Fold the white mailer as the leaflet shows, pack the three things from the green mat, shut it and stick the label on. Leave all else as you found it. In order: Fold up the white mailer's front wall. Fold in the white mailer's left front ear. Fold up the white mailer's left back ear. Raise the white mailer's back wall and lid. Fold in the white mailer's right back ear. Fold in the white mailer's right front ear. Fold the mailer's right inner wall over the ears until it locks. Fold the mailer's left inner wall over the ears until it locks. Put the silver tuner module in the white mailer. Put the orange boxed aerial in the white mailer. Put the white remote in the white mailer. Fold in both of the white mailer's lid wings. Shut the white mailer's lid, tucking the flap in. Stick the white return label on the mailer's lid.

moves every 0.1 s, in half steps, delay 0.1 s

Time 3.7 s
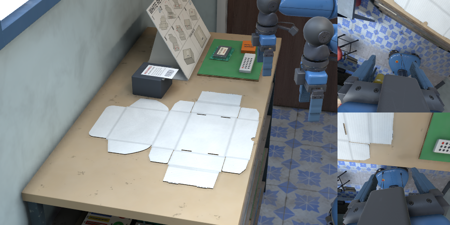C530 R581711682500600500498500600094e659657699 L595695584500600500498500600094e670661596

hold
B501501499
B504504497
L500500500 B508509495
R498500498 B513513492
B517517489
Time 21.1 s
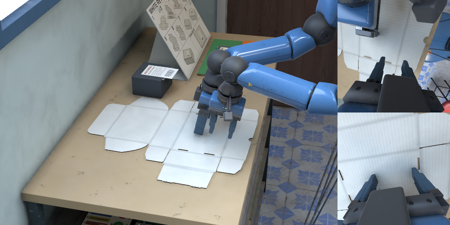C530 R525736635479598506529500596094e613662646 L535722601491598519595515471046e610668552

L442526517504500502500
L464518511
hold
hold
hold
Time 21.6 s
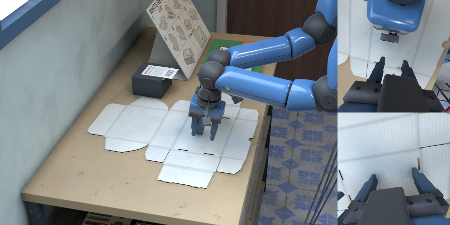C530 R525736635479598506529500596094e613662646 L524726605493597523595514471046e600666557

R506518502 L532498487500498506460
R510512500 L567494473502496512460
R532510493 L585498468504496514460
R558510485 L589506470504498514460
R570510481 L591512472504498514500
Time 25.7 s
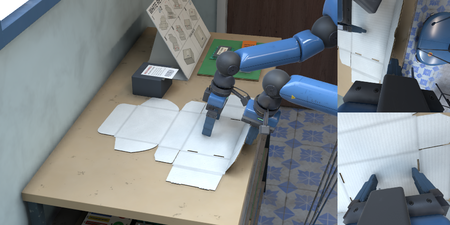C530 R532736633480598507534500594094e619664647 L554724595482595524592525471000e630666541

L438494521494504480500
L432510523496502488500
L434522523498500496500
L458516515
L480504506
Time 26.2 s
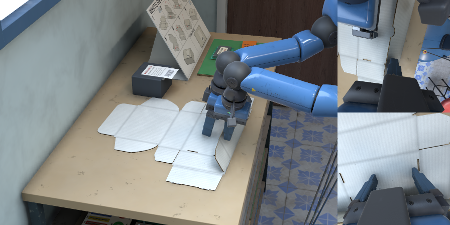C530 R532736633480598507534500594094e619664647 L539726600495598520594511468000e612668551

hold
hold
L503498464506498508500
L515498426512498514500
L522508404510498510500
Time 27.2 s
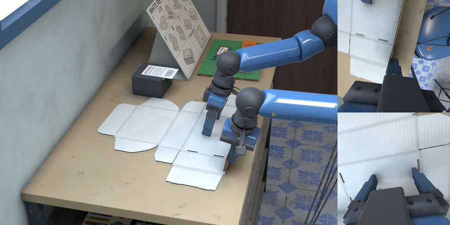C530 R532736633479598507534500594094e619664646 L541729576487595528593521470000e625667548

L439514533496500496500
L445500557496500494500
L467496571496500492500
L489496578496502490500
L513498576496502490500
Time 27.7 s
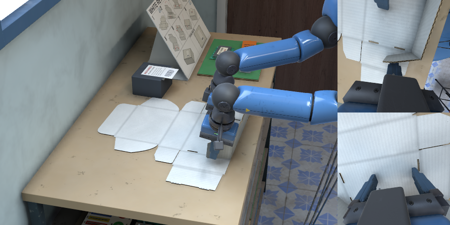C530 R532736633480598507534500594094e620664647 L530730586491596525594516469000e611668550

L529502565498502492500
L543504551500502494500
L551504535500500494500
L552504517500500496500
L546502505
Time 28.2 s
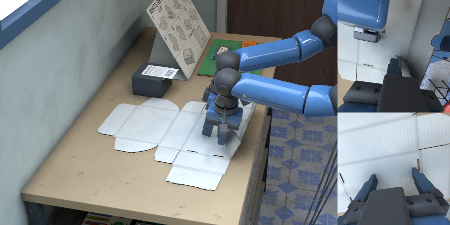C530 R532736633480598507534500594094e619664647 L539730602498597522594509468000e610668552

L526502502
L506502500
hold
hold
hold
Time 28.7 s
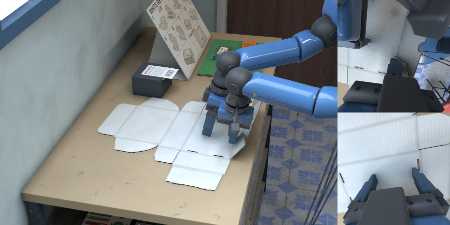C530 R532736633480598507534500594094e619664647 L546730603499597523594509468000e615668550

L492502502
L464500507
L432498511
L416496514
L416496512500494500500
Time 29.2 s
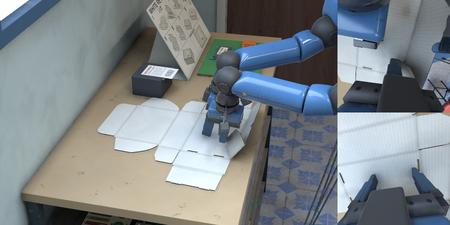C530 R532736633480598507534500594094e619664647 L537730604499597523594509468000e609668553

L420498496500468498500
L426500477500440496500
L431502461500424496500
L435502451500418496500
L437504447500418494500
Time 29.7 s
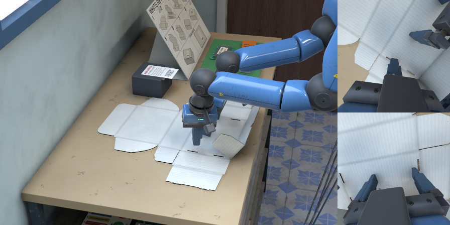C530 R532736633480598507534500594094e619664647 L517730599492597521599506514000e596665558

L437504447500418494500
L435510451500416494500
L431516457500416494500
L429522467500418494500
L433524473500422496500
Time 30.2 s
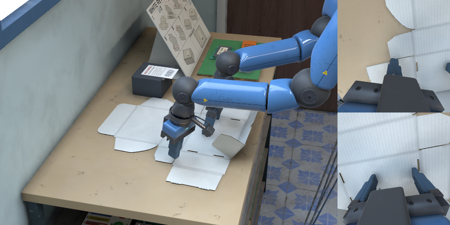C530 R532736633480598507534500594094e619664647 L499732586484598511560501580000e586662558

L458516487500452498500
L484506496
L498502500498498500500
L498500500
hold
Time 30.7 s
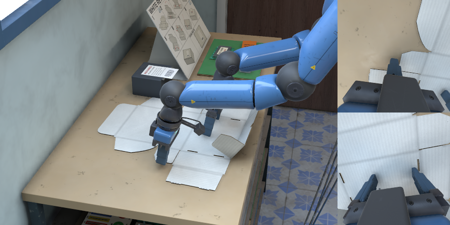C530 R532736633480598507534500594094e619664647 L492734583483598506534500594000e577658560

hold
hold
L496504502
L494504502
hold
hold
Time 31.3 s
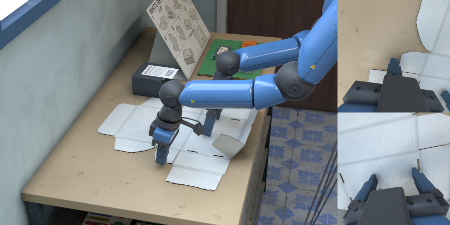C530 R532736633480598507534500594094e619664647 L492734583483598506534500594000e576658560

hold
L498514504
L500524506
L502518512
L502508516
L502506514
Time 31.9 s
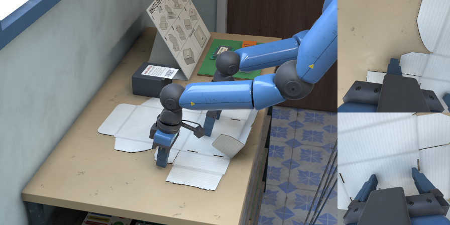C530 R532736633480598507534500594094e619664647 L493737585483598505534501594000e576658561

L500504510
L498500506
L498496506502500498500
L500488506
L500480508
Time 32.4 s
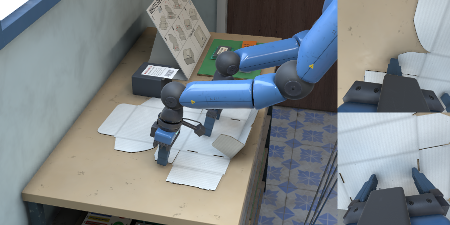C530 R532736633480598507534500594094e619664647 L493737585483598505534501594000e576658561

L500476510
L502474514
L502472518
L504472520
L506474524
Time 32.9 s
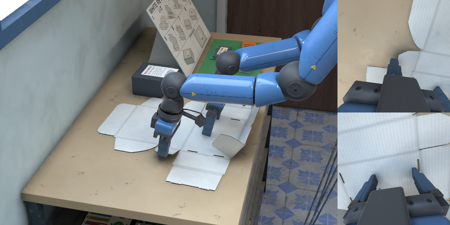C530 R532736633480598507534500594094e619664647 L493729587483598505534501594000e578659561

L507478528
L509482532
L509486534
L511496538
L509500540500506500500
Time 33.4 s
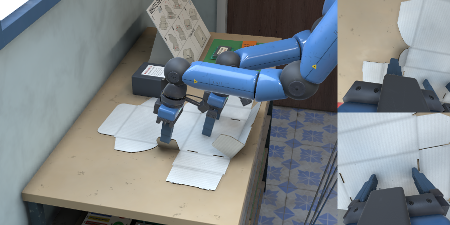C530 R532736633480598507534500594094e619664647 L496722594483598506535500594000e580659563

L509504544500542502500
L509508548502582504500
L513512554502600504500
L515516558502602506500
L515530556502602506500
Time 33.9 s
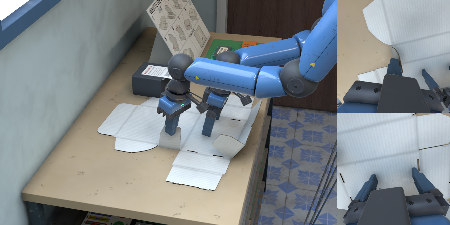C530 R532736633480598507534500594094e619664647 L500724608487598516582502557000e580659566

L515546550502602506500
L511552538502604506500
L506550524500596506500
L500532510500560504500
L498512502
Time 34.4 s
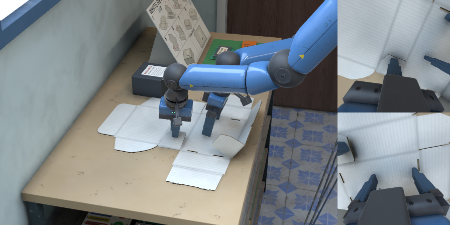C530 R532736633480598507534500594094e619664647 L504734618499597523597506476000e572654571

hold
hold
hold
L496504498498500498540
L498486488490500494540
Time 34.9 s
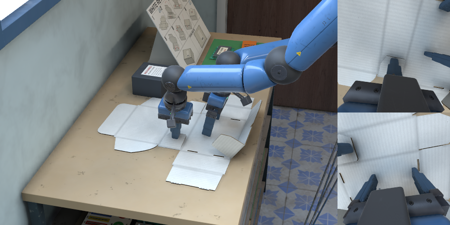C530 R532736633480598507534500594094e619664647 L504735618501597523594507467000e571653571

L498468478484502492540
L496472484488502494540
L496492494494500498540
L498502500498498500540
L498502500500500500540
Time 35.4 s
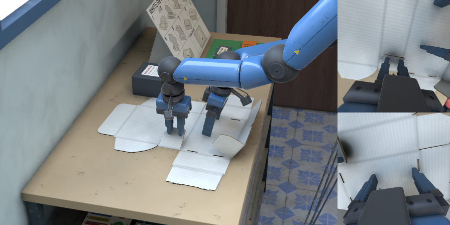C530 R532736633480598507534500594094e619664647 L504730615505599514594500466039e570652572

L498502500500500498540
L496502500500500498534
L496502502500500500500
hold
hold
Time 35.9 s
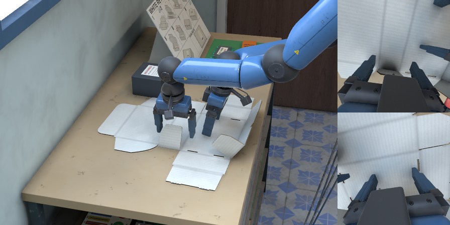C530 R532736633480598507534500594094e619664647 L504730615505599515594500466094e570652572

hold
hold
hold
hold
hold
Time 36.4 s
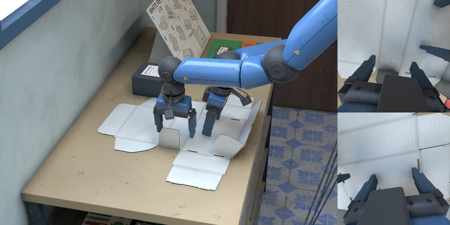C530 R532736633480598507534500594094e619664647 L504730615505599515594500466094e570652572

L481500456484500504500
L468494419470500511500
L485488436478500508500
L509486472
L524480488
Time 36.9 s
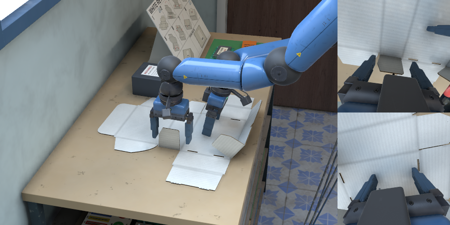C530 R532736633480598507534500594094e619664647 L501728603500600501594501466094e572654570

L530472489498500498500
L538470487496500492500
L546472483494500484500
L550478481494500480500
L550486481492500476500
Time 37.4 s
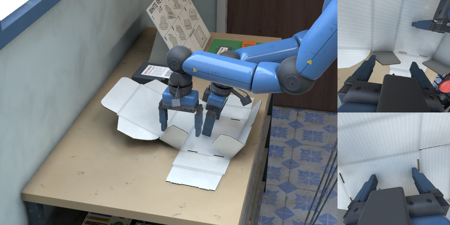C530 R532736633480598507534500594094e619664647 L509719600502600499594497466094e579658567

L548494483492500476500
L546502483492500478500
L540510485494500482500
L536514485496500486500
L540514483
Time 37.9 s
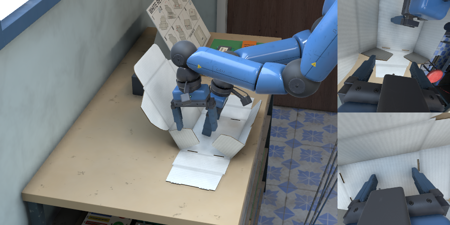C530 R532736633480598507534500594094e619664647 L520715596517598494593482467094e582660565

L544514483
L528514489502500504500
L510518496504500512484
L496520502502500510500
L488522504502500504480
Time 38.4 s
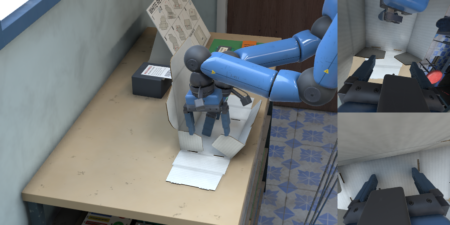C530 R532736633480598507534500594094e619664647 L528718593512599496593487466093e592664561

L488520504
hold
L496516500498502496500
L498514500498502498487
L492518502500500502500
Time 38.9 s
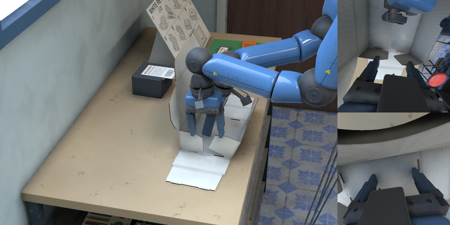C530 R532736633480598507534500594094e619664647 L526719594511599496593489466073e591664561

L488516504502500506496
L490516504502500506500
L492516502502500502489
L490520504504500510500
L486518504506500518496
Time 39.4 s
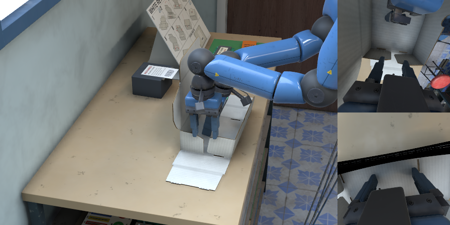C530 R532736633480598507534500594094e619664647 L525720594505600498594494466043e594664560

L490518502504500514500
hold
L494518502
L496520502
hold
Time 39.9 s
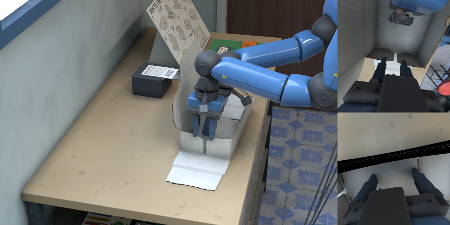C530 R532736633479598507534500594094e619664647 L524721595496600501594504466038e597665559

hold
R504490502500498498500 L494520502502500500500
R504460504500492498500 L494520502502500504500
R504444516508464504500
R517452534516432508500 L496518500500500500500
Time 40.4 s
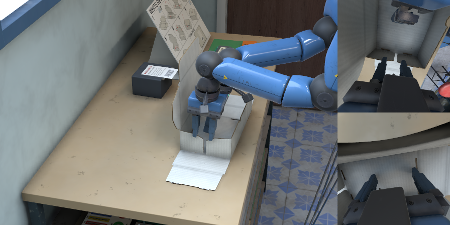C530 R533730633479598507528499596094e623665648 L523721595493600502594508466037e598666558

R527468548518418508500
R533482557518416508500 L498518500498500498497
R535490563520416510500
R535490563520418510500
R533490561520418510500 L498518500500500496500
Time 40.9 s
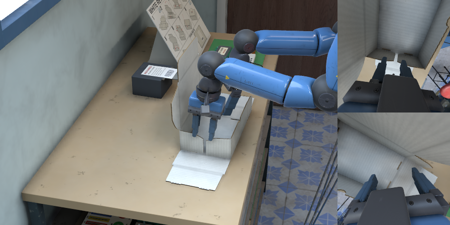C530 R542723648467594503455481587094e643668653 L523721595492600502594508466034e599666558

R531490559520420508500
R513492560518432508500
R491494560514446506500
R465504551508468502500
R451516537504488500500 L496516502500500498503
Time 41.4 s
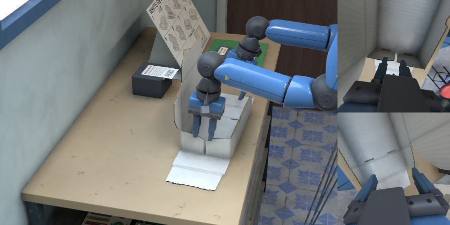C530 R546720664461592494415467542094e645668653 L523721595493600503594508466034e599666558

R460536511
R482554486500500500476
R504538474
R520510474500500500460
R525496468500500500460
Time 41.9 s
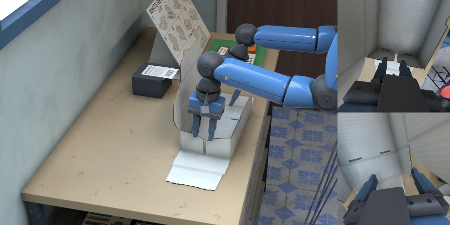C530 R541729663461592493414466539084e643668653 L523721595493600503594508466035e599666558

R529496457500500498474
R523498444504500498500
R513502434506500496500
R497502430508500496500
R477502432508500496500
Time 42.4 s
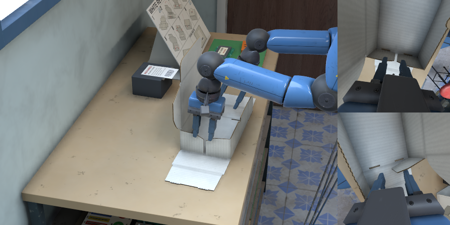C530 R547728651462592496414466538051e649668653 L523721595493600503594508466035e599666558

R457502441508500496500
R441502451506500496500
R431500471504498498500
R432500489
R454500497
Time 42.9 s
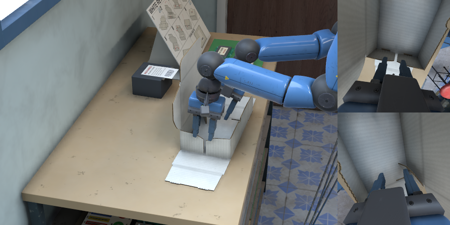C530 R536728637464593503413466536050e634667651 L523721595493600503594508466035e599666558

hold
R494502500
hold
hold
hold
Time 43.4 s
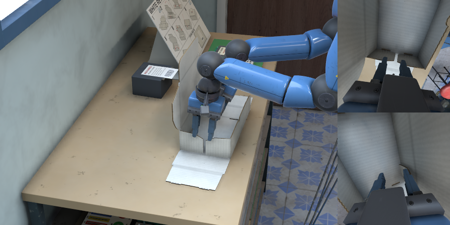C530 R530728636464593503413466536050e629666650 L523721595492600503594508466035e599666558

hold
R508464498496500494460
R524430498490498490460
R548442511488498488460
R571472527490498486500
R583490536490498486463
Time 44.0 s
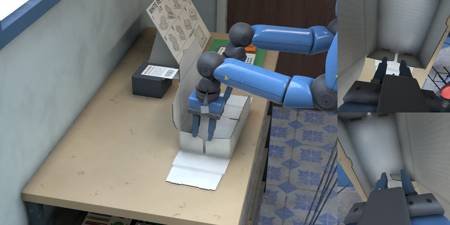C530 R538717638471595496411474537030e632667651 L523721595492600503594508466035e599666558

R585498538490498488500
R583500538494498492500
R583502536
R583506536
R575516535
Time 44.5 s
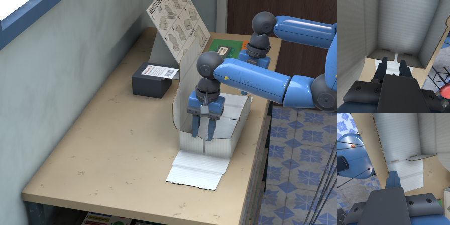C530 R562716648477597490409482537000e652668653 L523721595492600503594508466035e599666558

R546546523
R512572514
R478554514
R450518519
R434502511
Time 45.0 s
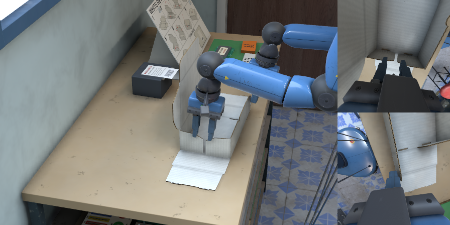C530 R567727653477597490409482537000e661667651 L523721595492600503594508466035e598666558

R428502497500500498500
R430502477498500496500
R435500457498500494500
R449500445498498492500
R467500439496498490500
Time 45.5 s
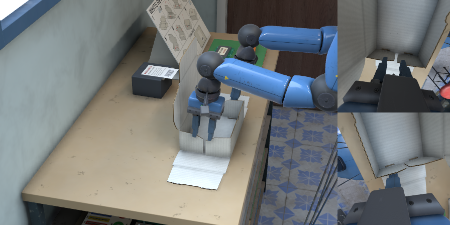C530 R549727646482598488408487536000e639668653 L523721595492600503594508466035e599666558

R487500432496498490500
R505500430496498490500
R521500440496498490500
R527500451
R518502474498500496500
